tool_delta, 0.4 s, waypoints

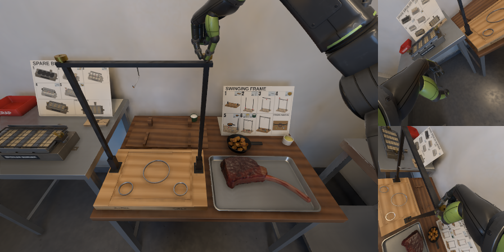R 40 134 446, 1 100 1, -64 0 77, 0, tips 18 36 122, 17 57 123, 7 44 70, -10 42 61, -21 41 56. L -576 412 74, 2 100 -1, 9 -2 -100, 42, tips 15 -18 124, 24 -75 125, 7 -76 125, -10 -40 66, -22 -39 60. Base. Head 0 41. Camera 1436, 0 65 76, 100 0 0

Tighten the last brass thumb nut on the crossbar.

R494499499500500501519t488487502i507511502m500500500l500500500 L502500499500500500501t500500500i500500500m500499500r500500500l501500499 B500500500
